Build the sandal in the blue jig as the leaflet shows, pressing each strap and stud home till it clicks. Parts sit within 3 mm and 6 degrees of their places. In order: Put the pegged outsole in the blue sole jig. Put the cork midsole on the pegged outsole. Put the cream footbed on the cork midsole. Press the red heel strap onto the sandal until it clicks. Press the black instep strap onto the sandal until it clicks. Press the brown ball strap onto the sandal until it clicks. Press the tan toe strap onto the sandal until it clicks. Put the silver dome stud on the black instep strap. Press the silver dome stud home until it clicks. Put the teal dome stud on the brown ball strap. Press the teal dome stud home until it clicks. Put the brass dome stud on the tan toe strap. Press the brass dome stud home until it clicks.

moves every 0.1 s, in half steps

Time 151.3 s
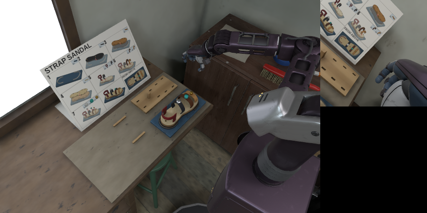C554 R538693437500600500425500567041t513503598i513575598m506537563r492534555l482533550e617637397

hold
hold
hold
hold
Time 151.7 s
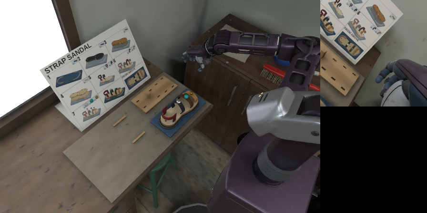C554 R538693437500600500425500567041t513503598i513575598m506537563r492534555l482533550e617637397

done
